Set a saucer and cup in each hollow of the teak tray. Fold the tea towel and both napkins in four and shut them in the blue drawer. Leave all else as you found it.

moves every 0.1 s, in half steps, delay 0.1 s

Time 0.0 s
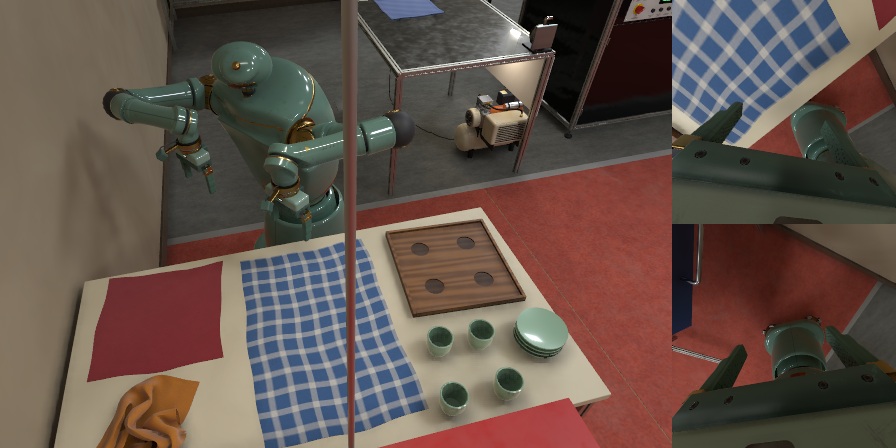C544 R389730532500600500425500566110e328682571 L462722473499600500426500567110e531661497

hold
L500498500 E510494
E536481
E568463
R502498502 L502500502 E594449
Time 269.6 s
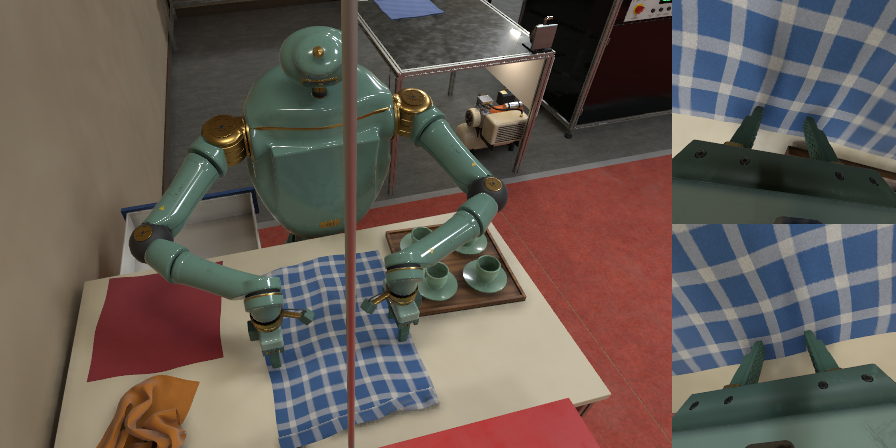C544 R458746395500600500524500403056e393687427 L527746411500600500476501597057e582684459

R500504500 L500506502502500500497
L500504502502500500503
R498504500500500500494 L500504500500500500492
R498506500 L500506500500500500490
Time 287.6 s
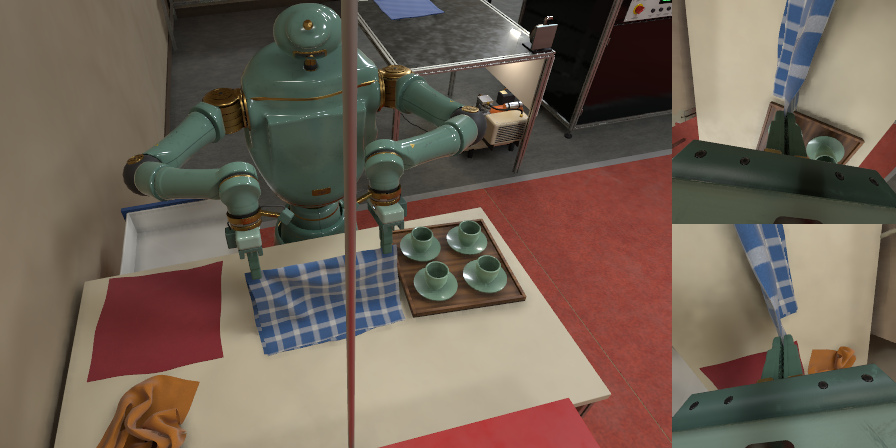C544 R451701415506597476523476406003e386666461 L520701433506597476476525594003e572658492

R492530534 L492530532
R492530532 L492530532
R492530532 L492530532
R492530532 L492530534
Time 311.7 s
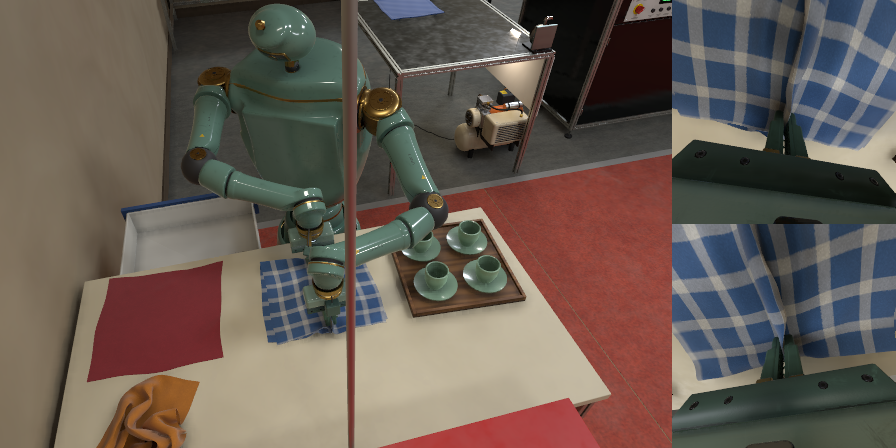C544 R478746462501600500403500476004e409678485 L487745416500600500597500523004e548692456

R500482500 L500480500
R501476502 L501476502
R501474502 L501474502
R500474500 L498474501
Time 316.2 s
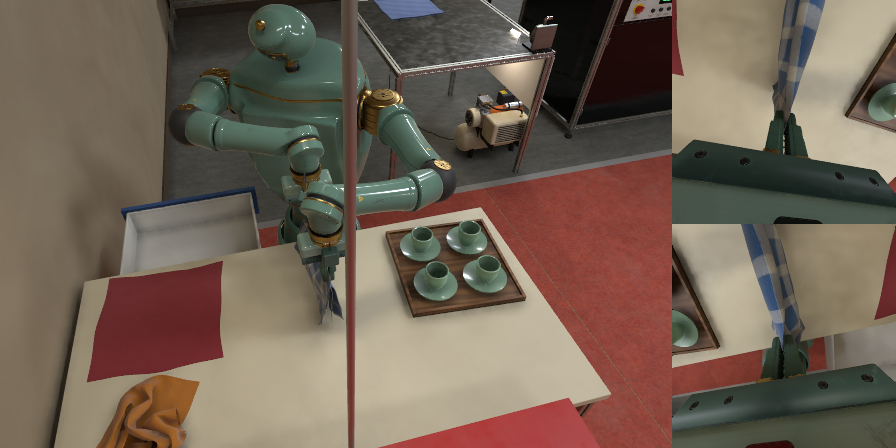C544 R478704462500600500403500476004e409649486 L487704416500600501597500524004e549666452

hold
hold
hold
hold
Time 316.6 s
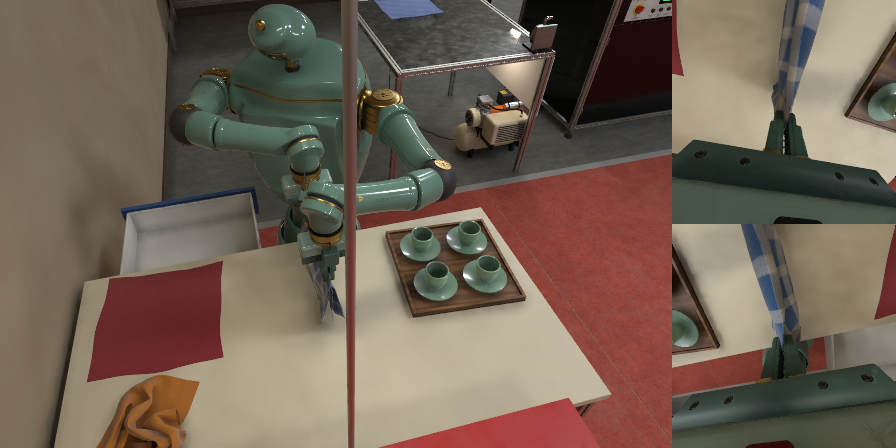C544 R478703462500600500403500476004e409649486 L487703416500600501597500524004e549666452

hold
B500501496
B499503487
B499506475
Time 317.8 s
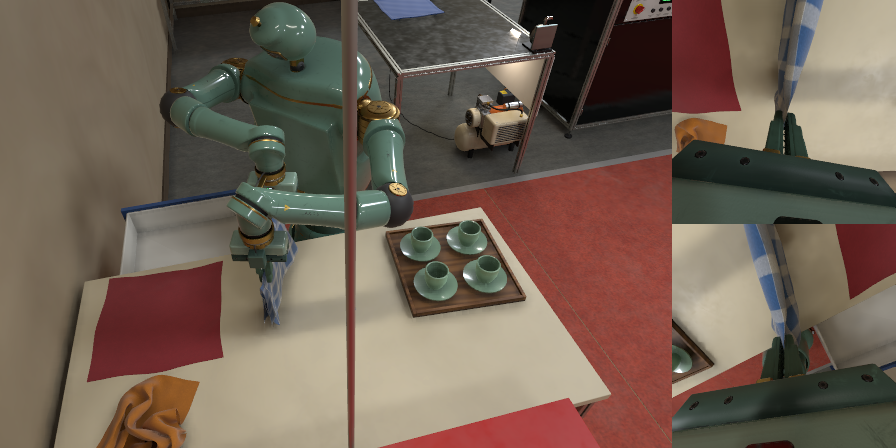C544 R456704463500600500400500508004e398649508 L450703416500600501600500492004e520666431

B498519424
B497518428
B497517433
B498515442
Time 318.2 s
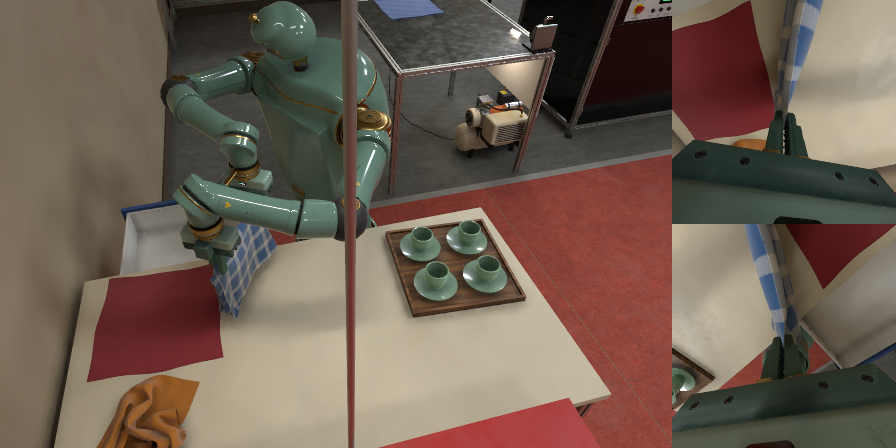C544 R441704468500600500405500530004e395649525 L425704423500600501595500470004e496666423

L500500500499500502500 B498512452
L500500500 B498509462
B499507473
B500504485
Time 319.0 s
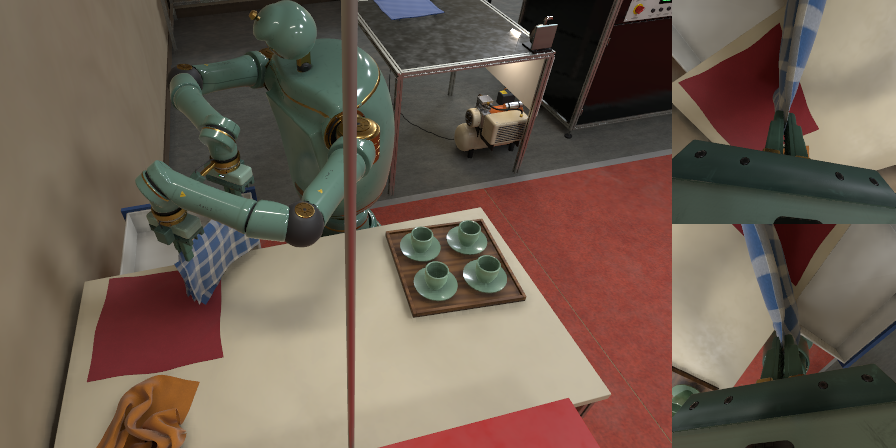C544 R430704474500600500411500546004e395649538 L407704433500600500589500454004e477666420

R498500510500496500500 L504500508500496500500
R494500521500494500500 L506498519500494500500
R491498535500490500500 L507496528500490500500
R488498543500488500500 L508498535500488500500
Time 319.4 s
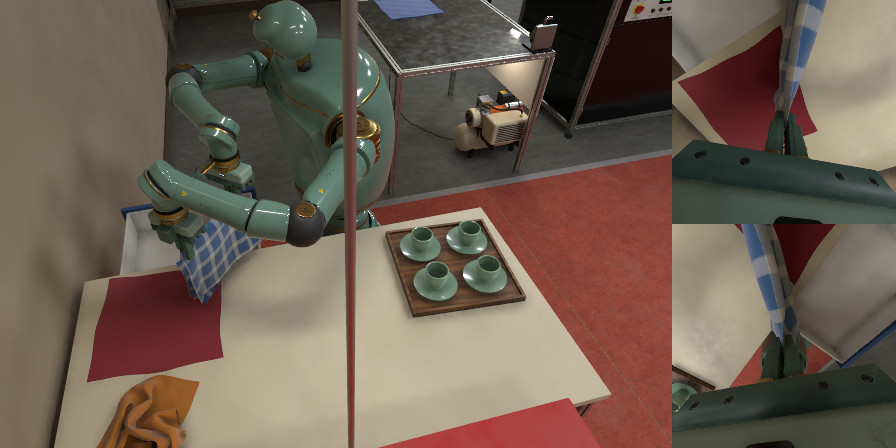C544 R430704476500600500410500544004e393649539 L407704435500600500590500456004e477666419

R488498545500488500500 L510498536500488500500
R488498543500486500500 L510498536500486500500
R488498545502486501500 L511498538500486500500
R488500545502486501500 L511498538501486498500
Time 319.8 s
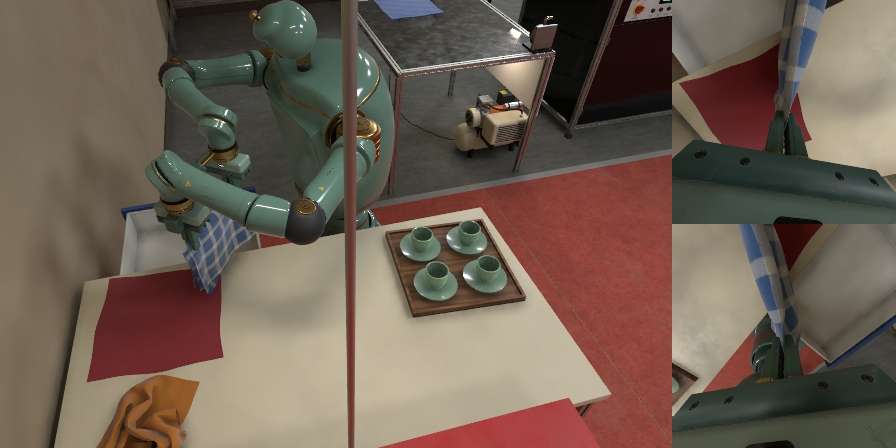C544 R427703484500600499407500536004e386649547 L409703441499600500593501463004e478664419

R488500545502486501500 L509496538501486498500
R488500545502488501500 L510498536500488500500
R488498545500488500500e477510534 L510498536500488500500
R488498545500486500500 L510498536500486500500
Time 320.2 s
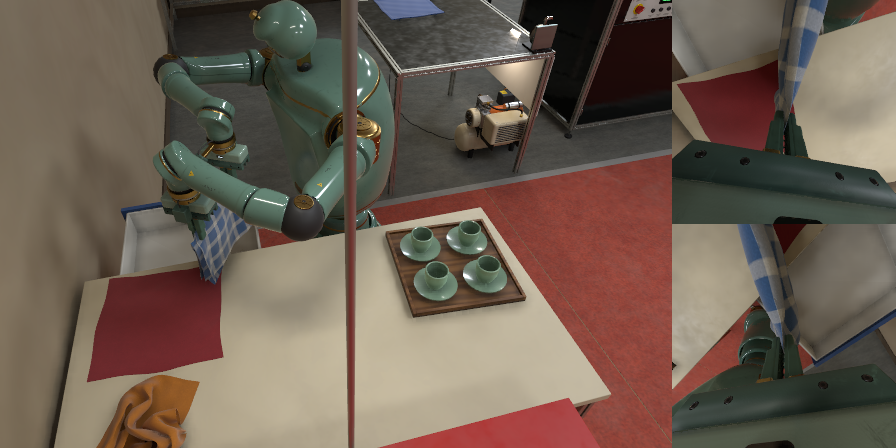C544 R424704495500600500403500525004e381649554 L411703450500600500597500474004e477662420

R488500545502486501500 L509498538501486498500
R488500545503486499500 L511498538501486498500
R490500545503486499500 L512498536500486500500
R490500543502486501500 L512500536500486500500
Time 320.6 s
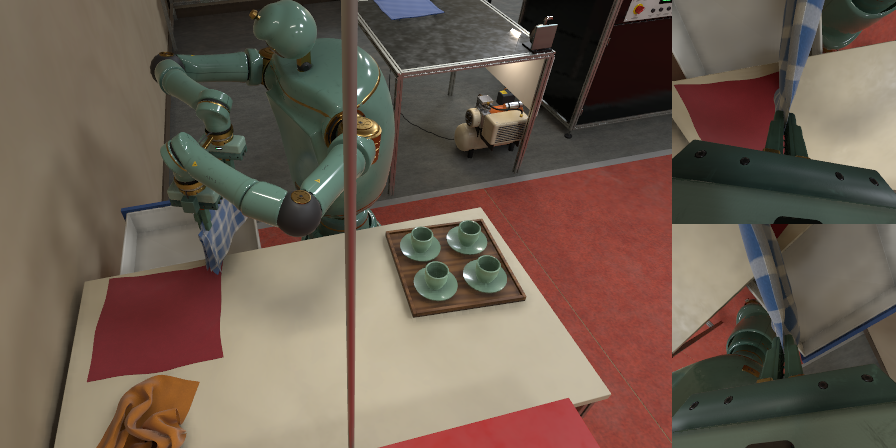C544 R421703503500600500401500517004e376651562 L413703457500600500599500483004e476660421

R490502543500486500500 L515502540500486500500
R491502541500484500500 L516502542500484500500
R493502542502484501500 L516502542500484500500
R493502542502486501500e487512534 L516500542500484500500
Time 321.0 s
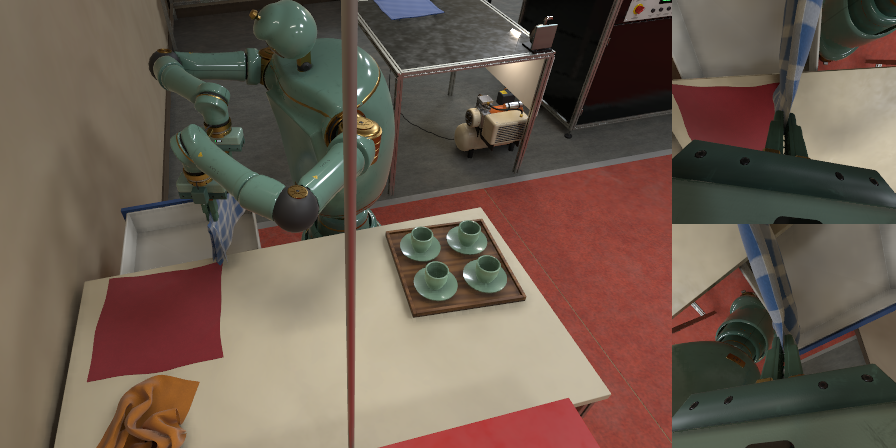C544 R418704513500600499400500504004e372652570 L416704466500600500600500496004e474657422

R493502542502486501500 L516502542500486500500
R491504541500484500500 L516502544501486498500
R494504540500484500500 L516502544501484498500
R494504540502484501500 L518502543500484500500
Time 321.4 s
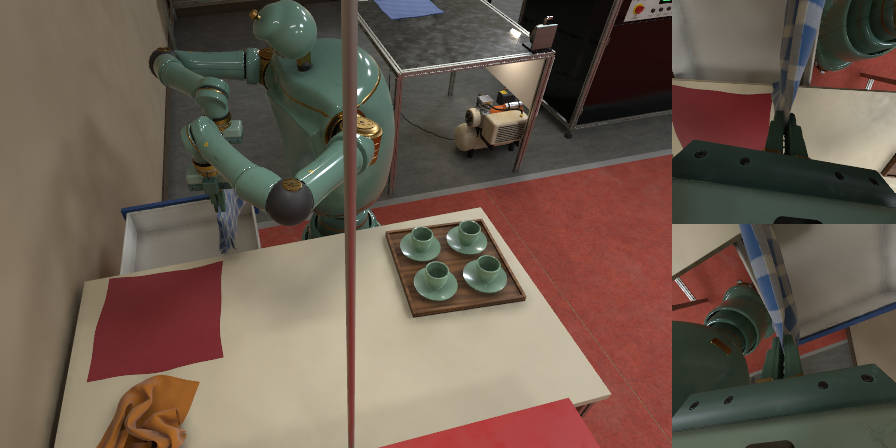C544 R416705522500600500400500493004e370655578 L420704475500600500600500507004e471655423

R494504540502484501500 L519504541500484500500
R494506540500484500500 L517506540500484500500
R495514537500486500500 L516514538500486500500
R497522531502490501500 L515522533500490500500
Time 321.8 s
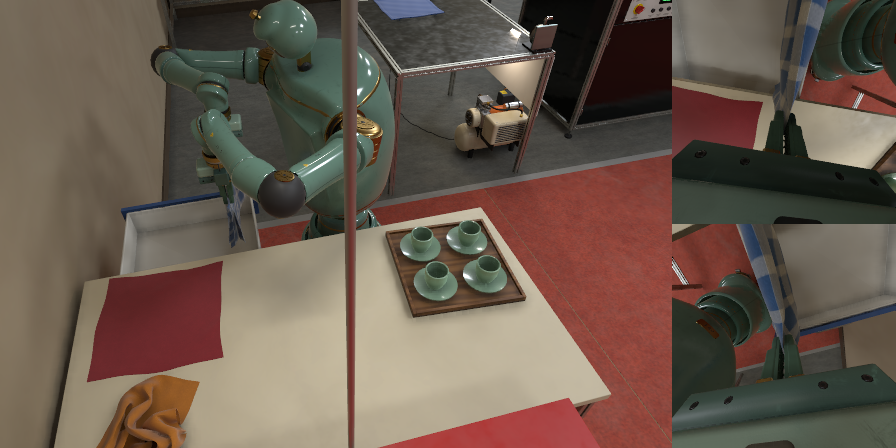C544 R415706531500600500402500481004e368657586 L423706484500600500598500519004e468652426

R499530519502494501500e495532513 L512530519
R503532510 L508532507500498500500
R506528502 L504528501
R506518502 L504518500
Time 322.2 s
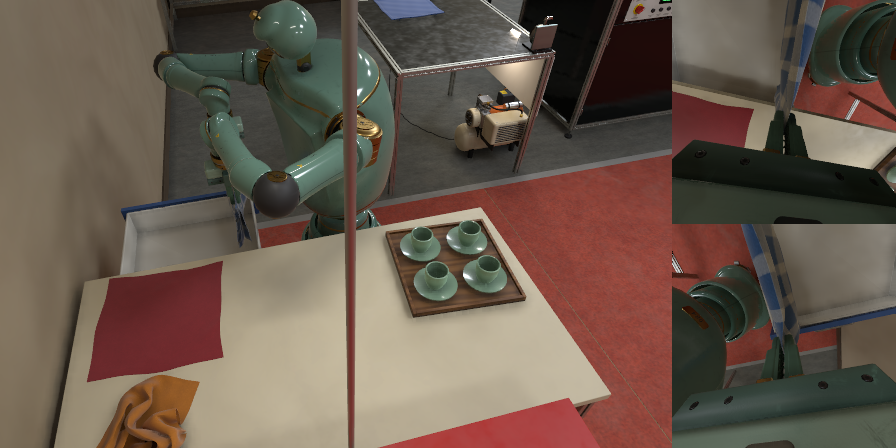C544 R414712535500600500403500476004e367663590 L426712489500600500597500524004e465654427

R504510501 L504510500
hold
hold
hold
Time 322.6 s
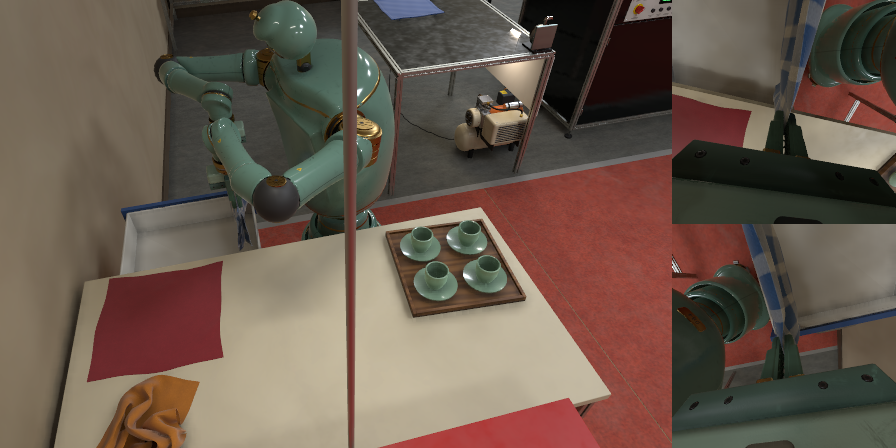C544 R415715535500600500403500476004e367665589 L426714489500600500597500524004e465656427

hold
E507511
E521533
E535556
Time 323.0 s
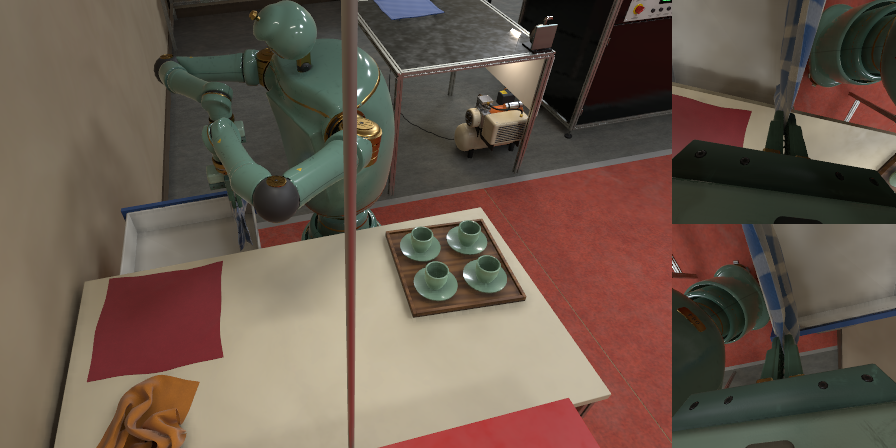C544 R415715535500600500403500476004e367665589 L426714489500600500597500524004e465656427

E540564
E531549
hold
hold
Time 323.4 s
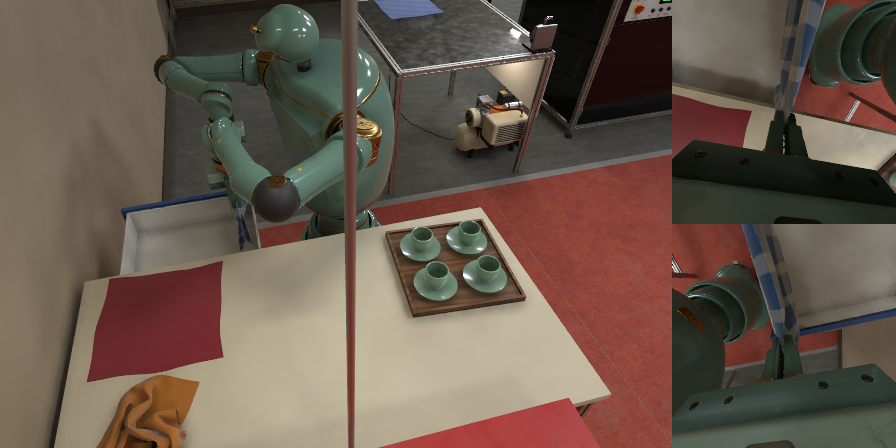C544 R415715535500600500403500476004e367665589 L426714489500600500597500524004e465656427

hold
hold
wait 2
R496504500 L496504500
R490510497 L490510497
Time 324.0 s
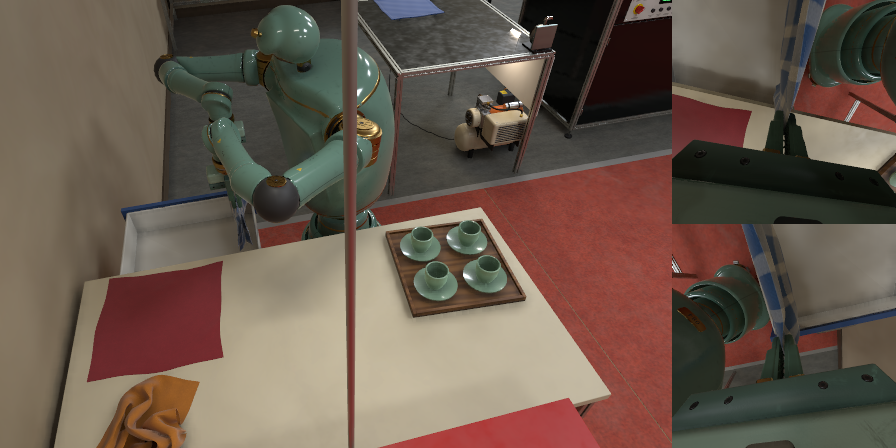C544 R415715535500600500403500476004e367665589 L426714489500600500597500524004e465656427

R485516494 L487516495501500498500e496524500
R486520492 L485522494
R490524494 L490526497
R497528498 L496528500
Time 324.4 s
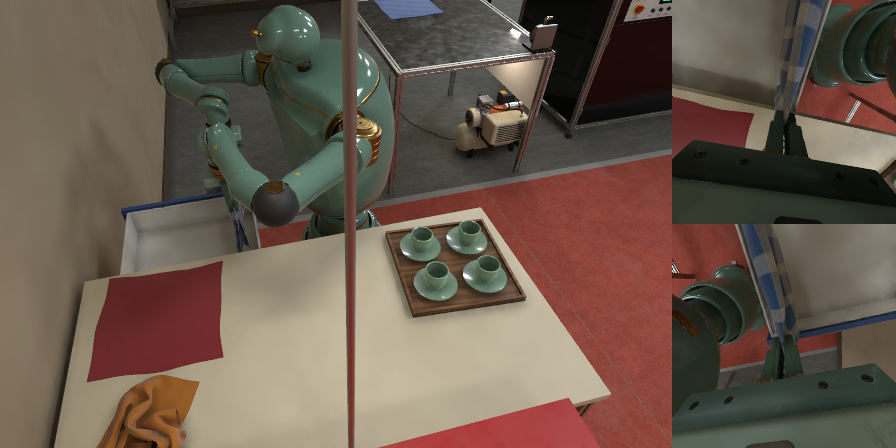C544 R412718533500600500403500476004e367668590 L423718488501600500597499524004e464660427

R502530501 L502528501
R504530500 L506530501
R506528501 L506530501
R508528502e503532502 L506530501
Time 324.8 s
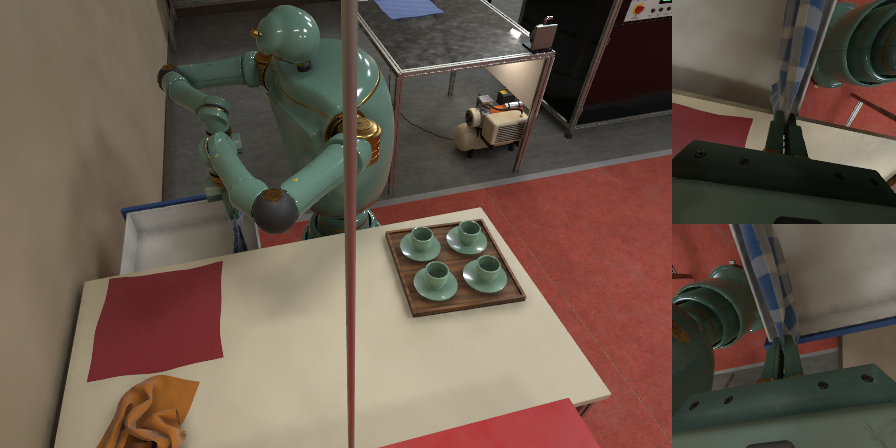C544 R412724533500600500403500476004e367674590 L423724488500600500597499524004e463665427

R508530502 L506530501
R506530501 L508530502
R503530502 L506530501
R502530501 L504528500
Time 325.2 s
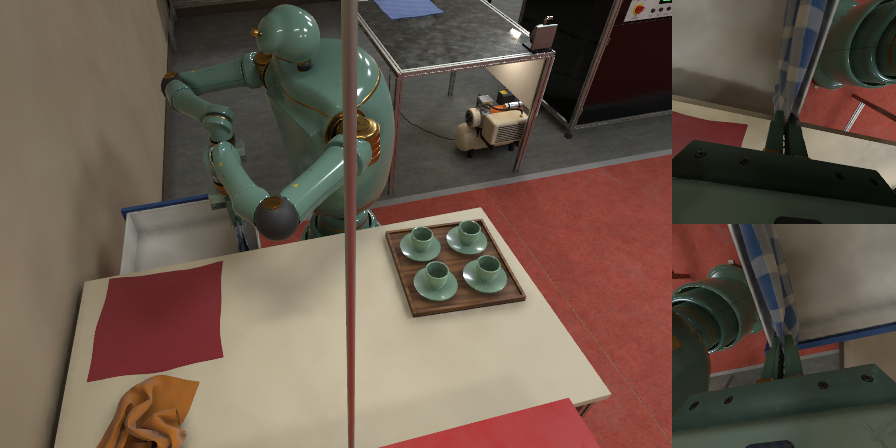C544 R413731533500600500403500476004e368680590 L424731488500600501597499524004e464670427

R500528500 L501530498
R497528501 L497530498
R491526499 L490526497
R481520496 L483518497
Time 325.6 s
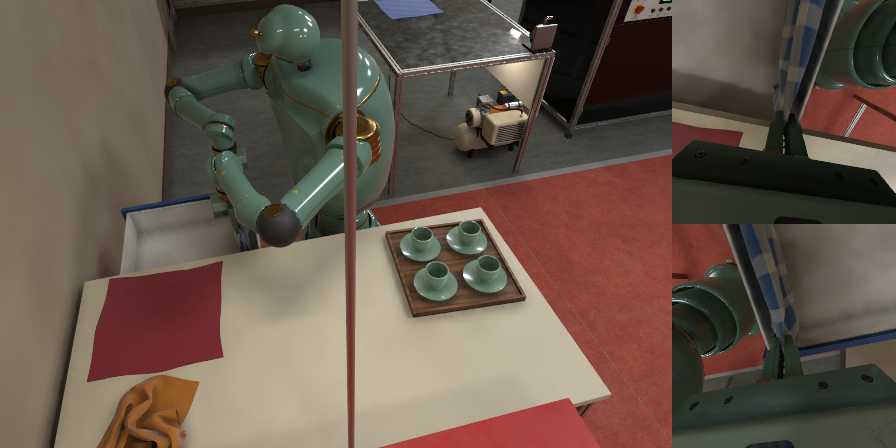C544 R413737533500600500403500476004e369685591 L424737488500600501597499524004e464675427

R475514495 L477514496
R473512495 L474512494
R473510495 L474510494
R474510494 L474510494
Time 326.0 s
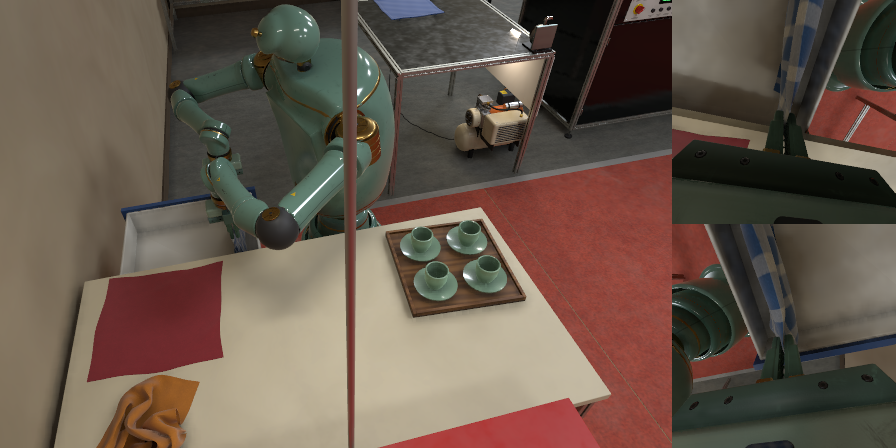C544 R408741532500600500403500476004e370688594 L419741487500600501597499524004e463678428

R474512494 L475512492
R475514495e506518510 L475514492
R475514495 L475516495
R477516496 L478518494
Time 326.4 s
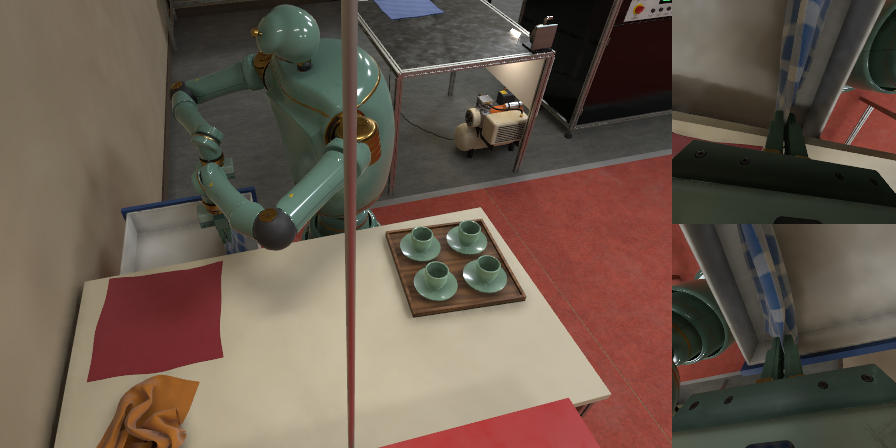C544 R402744531500600500403500476004e371691596 L414744486501600501597499524004e461680430

R477518496 L480518495
R479520497 L480520495
R479522497 L478520494
R479520497 L481520493
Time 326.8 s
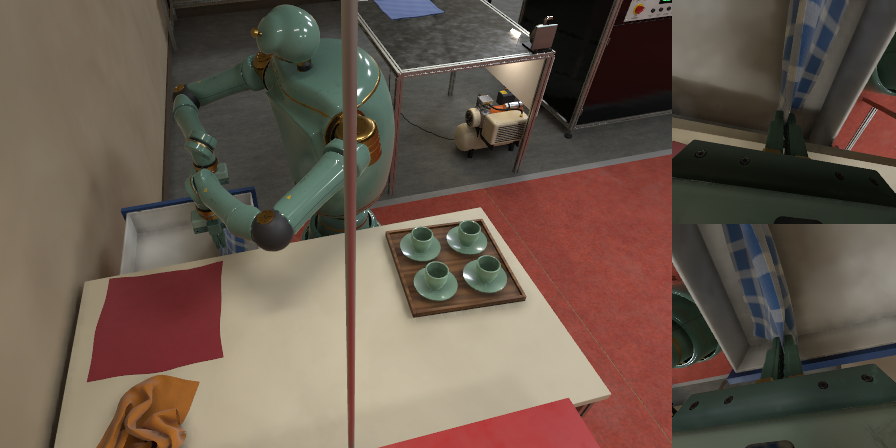C544 R397748529500600500403500476004e372694598 L409748485500600501597499524004e459683432

R481518496 L482518494
R483516497 L484516495
R487512499 L486512496
R491508499 L490508497
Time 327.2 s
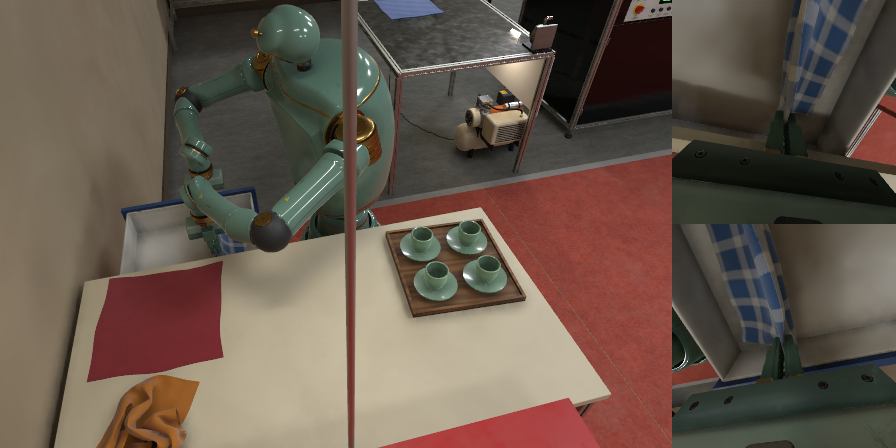C544 R393753528500600500403500476004e373696598 L404753484500600501597499524004e458686434

R496504500
hold
hold
hold
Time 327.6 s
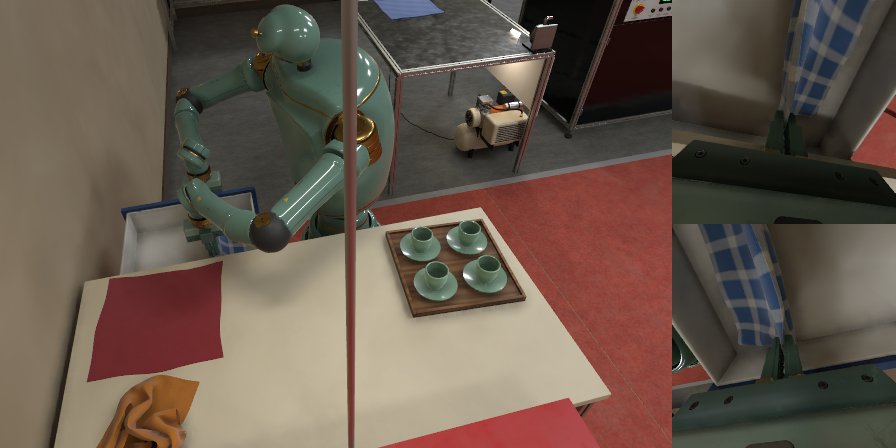C544 R392754528500600500403500476004e373697598 L403754483500600501597500524004e457687435

R496502500 L497504498
R491508499 L490508497
R485514498 L484514495498498499500
R481516496 L482516494
R481518496 L481518493
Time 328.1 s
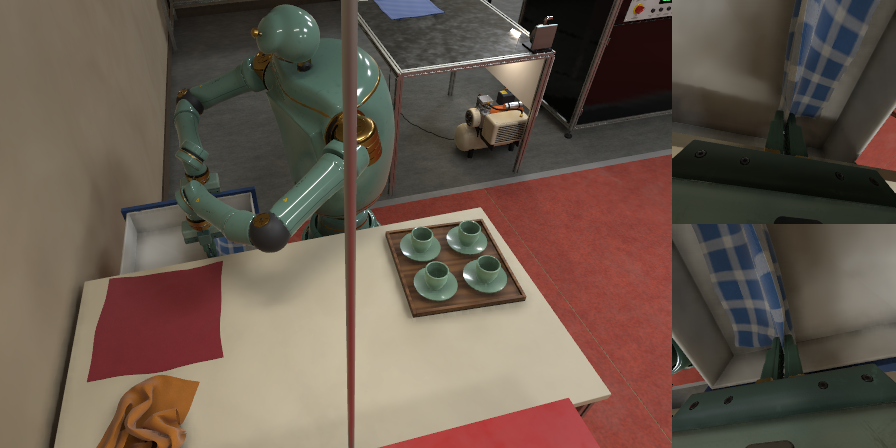C544 R390756528500600500403500476004e373698599 L401756483500600501597500524004e456688436

R481518496 L480518495
R480518495 L480518495
R480518495 L481518493497500501500
R481518496 L481520493
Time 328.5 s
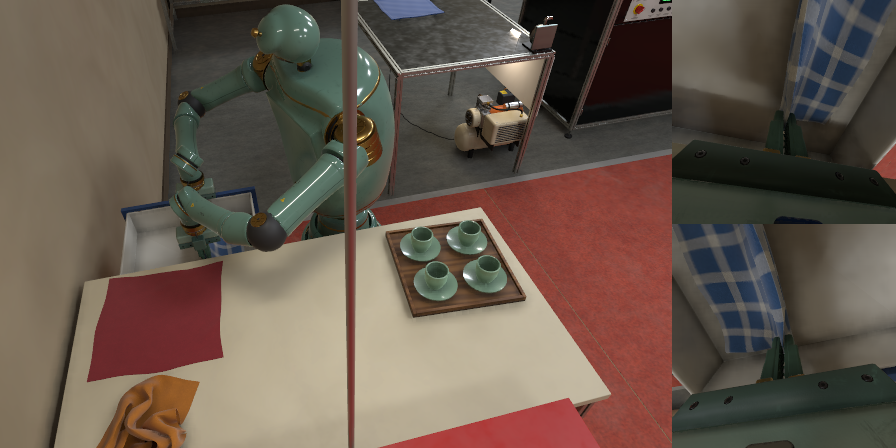C544 R385760526500600500403500476004e374700598 L397760482501600500597499524004e454690439

R481516496 L480518495
R480516495 L480518495
R477518496 L480518495
R479518497 L480518495
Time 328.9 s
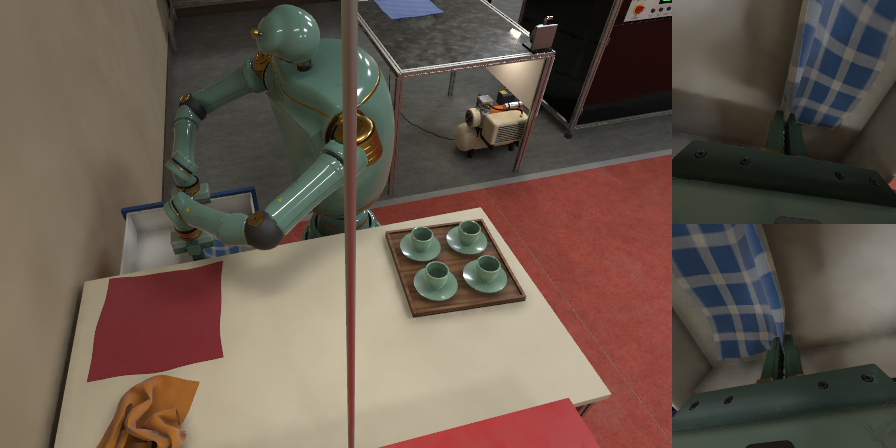C544 R381764525500600500403500476004e375702597 L392764481501600499597499524004e452693443

R481518496 L480518495
R482516494 L482516494
R481514496 L484514495
R486510496 L488510497
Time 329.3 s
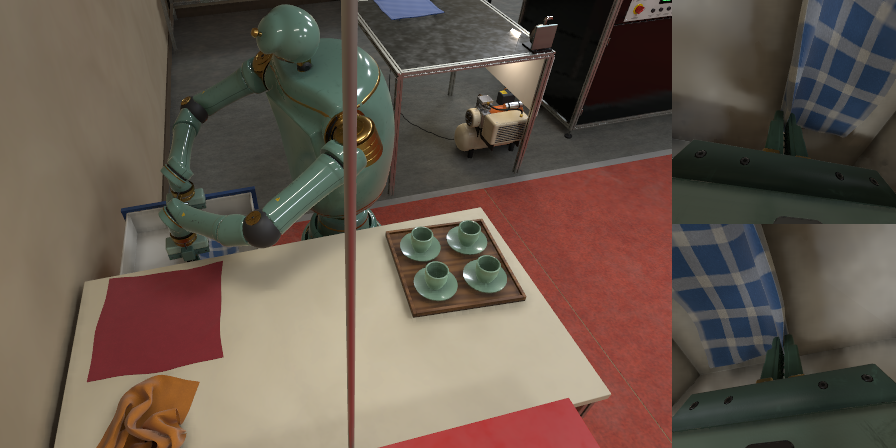C544 R377768524500600500403500476004e376703596 L388768480501600499597499524004e450695447

R492508498 L491508499
hold
R500500500 L498500499
hold
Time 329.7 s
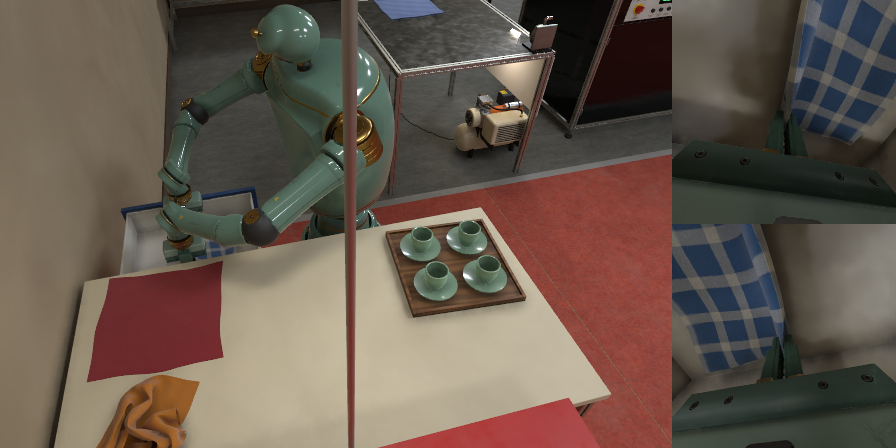C544 R374770523500600500403500476004e376704595 L385770479501600499597500524004e449696449

hold
hold
R497498501502500501505 L498498499500500500505
R491500499500500500520 L492498498502500501520
R488500497 L488500497
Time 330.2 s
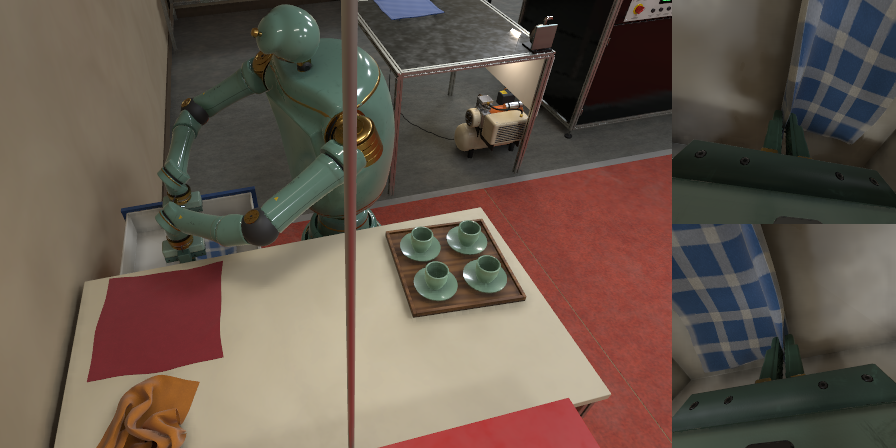C544 R374770523500600500403500476006e376704595 L385770479500600499597500524007e449696449

R486500496500502500512 L487500499500500500512
R484500495 L484498500
R481500496 L481498496502500501500
R480498495 L480498495
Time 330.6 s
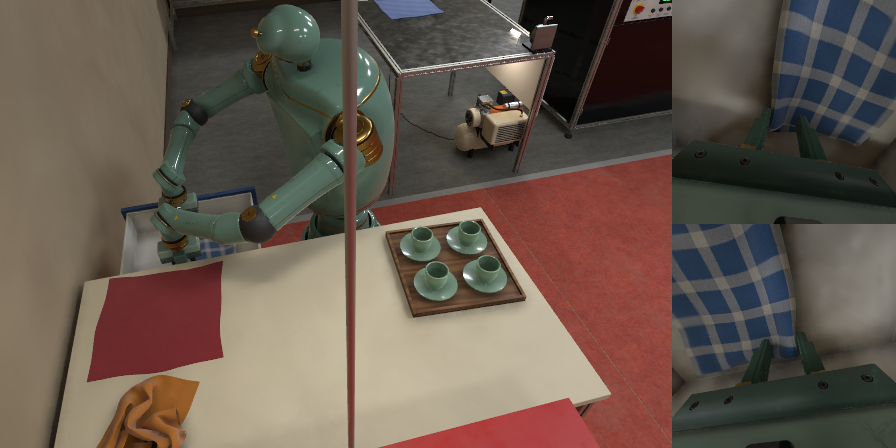C544 R370770522500600500403500477036e376704594 L381770478500600500597500524036e447696451

R480498495 L480500495
R480498495 L479500497
R480498495 L479498497499500502500
R480494495 L480494495
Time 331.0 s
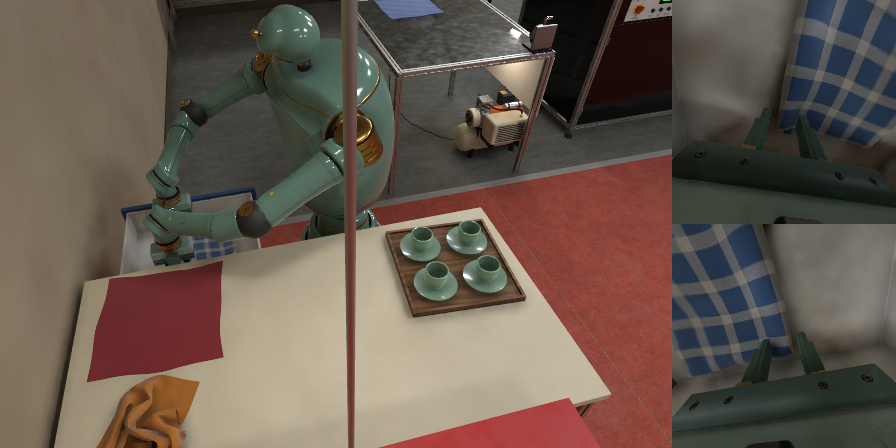C544 R366770521500600500403500477036e376704592 L377770477500600501597500524036e445696456

R480486495 L480486495
R485466498 L485464498
R491444499 L491442499
R494432499 L495432497
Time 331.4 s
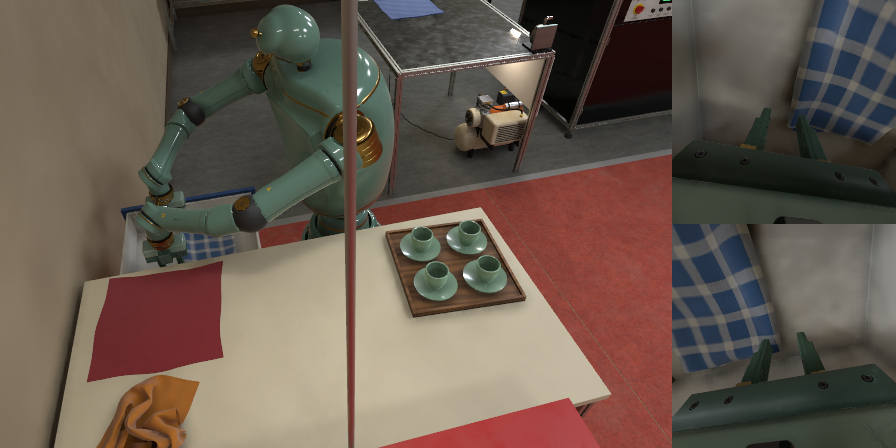C544 R362767520500600500403500477036e375702591 L373766476500600500597500524036e442694459

R497432498 L496432500
R496438500 L496438500
R496444500 L496444500
R498456499 L497456501
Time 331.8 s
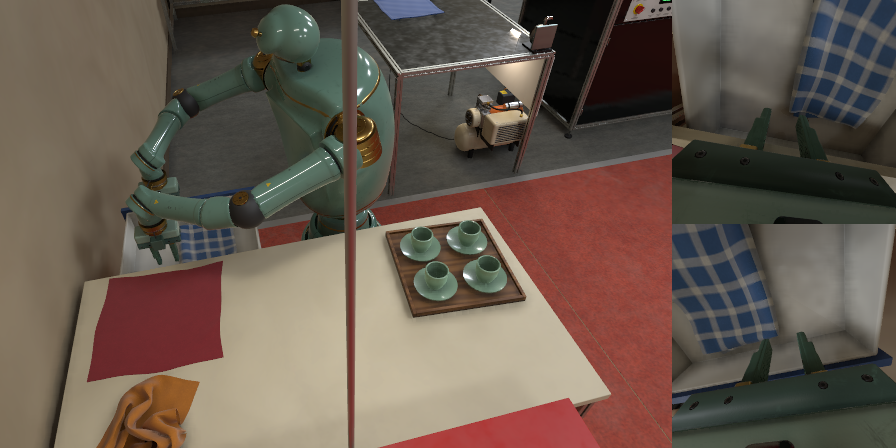C544 R361751520500600500403500477036e372694592 L372751476499600500597501524036e442688455

R499468497 L500468500
R500484500 L500484500
L500494500
hold
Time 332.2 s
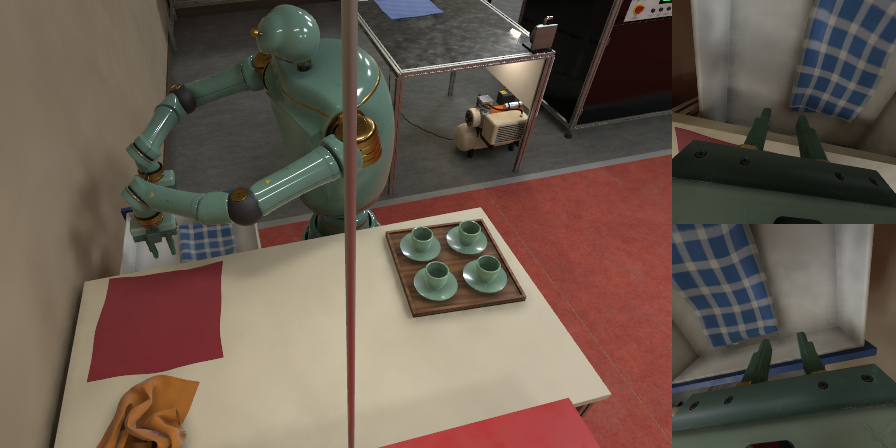C544 R360746520500600500403500477036e370690592 L371746476500600500597500524036e441684454

hold
R503480495500500500503 L504480498500500500503
R507460488500500500509 L506460490500500500509
R516446477 L512446472500502500500
R524446468500504500500 L515446458502504501500
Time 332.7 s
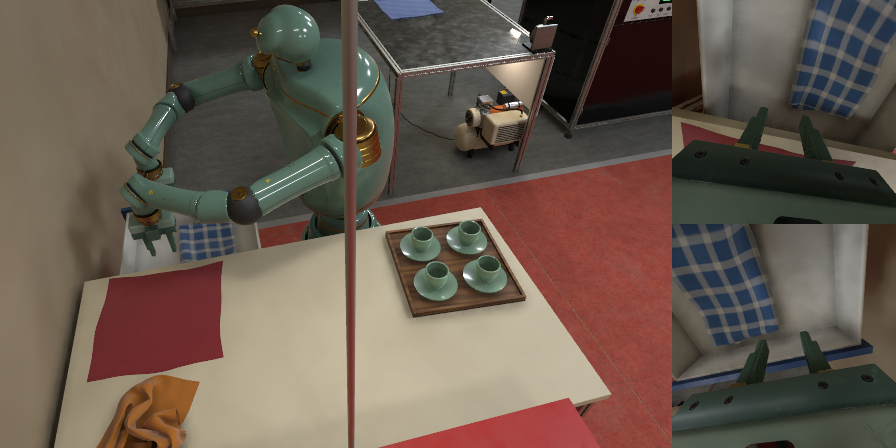C544 R361743519500600500403500477045e370688591 L372743475500600500597500524045e442682452

R527458458500508500500 L518458438502508501500
R533474452500510500504 L519476425501510498504
R534484450500510500500 L519486421501512498500
R537488450500510500500 L519488421500512500500
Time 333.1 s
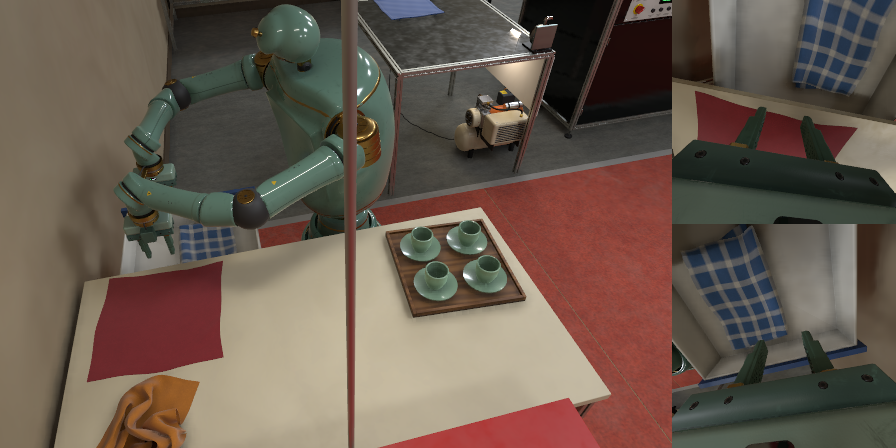C544 R367733510500600500402500481049e369682583 L375733462500600501598500519049e446678444

R538488448498512499500e511496451 L521490422500512500500
R537488450498512499504e513498450 L519490421500512500504
R537490450500512500500 L519490421500512500500
R537488450499510502500 L521490422500510500500
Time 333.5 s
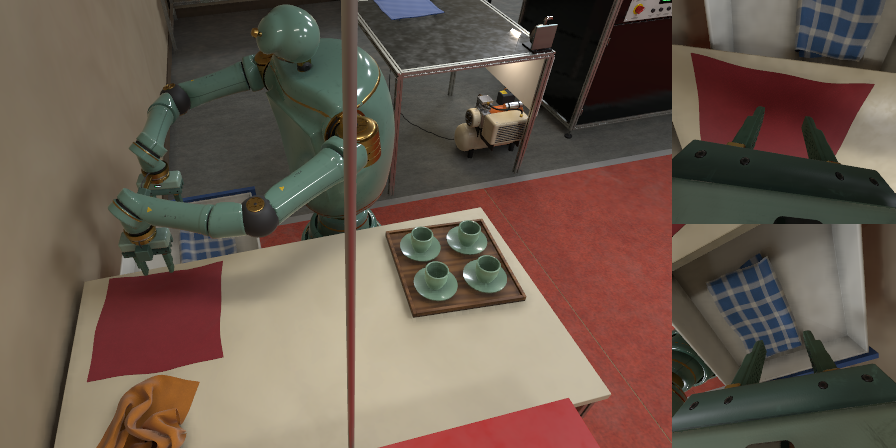C544 R375731499500600500401500490053e372680572 L379731445500600501599500510053e452678438

R535488453499510502500 L519490425497510501500
R529490459500508500503 L515490435497510501503
R523492469498506499500 L513492450500508500500
R518494478498506499500 L509494466500504500500
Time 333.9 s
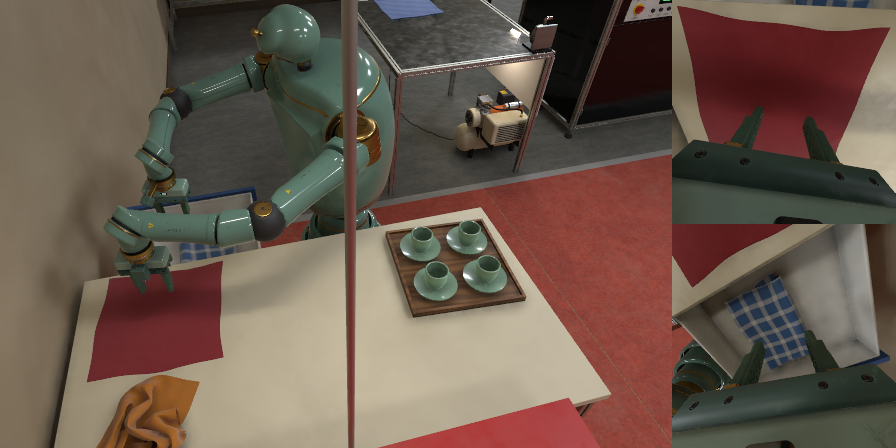C544 R381729490499600500400499497056e375678561 L383729431500600500600500503056e456677434

R509496489 L506496482
hold
hold
hold
